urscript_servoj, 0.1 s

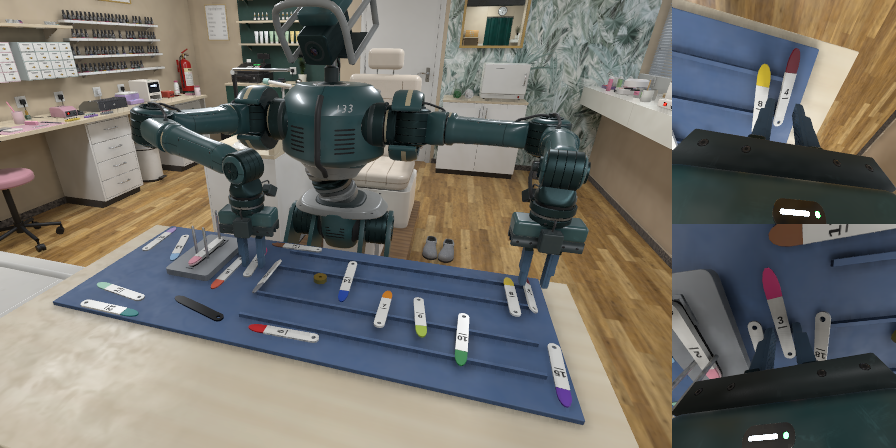R joints 96 23 -100 98 -86 81 68, 443 -53 21, 0 0 -100, -11 99 0, 25. L joints 96 83 -94 94 -89 92 11, 405 498 51, 0 0 -100, 0 100 0, 26. Torso joints 352. Base. Camera 1073 310 442, -87 -25 -43, -27 96 0
servoj([1.6695, 0.4034, -1.7479, 1.7057, -1.4964, 1.4221, 1.1785]) # right
rq_move(198) # right
servoj([1.6684, 1.4490, -1.6399, 1.6368, -1.5581, 1.6017, 0.1853]) # left
rq_move(195) # left
set_torso([0.352])
set_base([0.000, 0.000, 0.0000])

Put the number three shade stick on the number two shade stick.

servoj([1.6678, 0.4033, -1.7486, 1.7052, -1.4967, 1.4196, 1.1777]) # right
rq_move(255) # right
servoj([1.6683, 1.4482, -1.6399, 1.6358, -1.5580, 1.6022, 0.1851]) # left
set_base([0.000, 0.000, -0.0001])
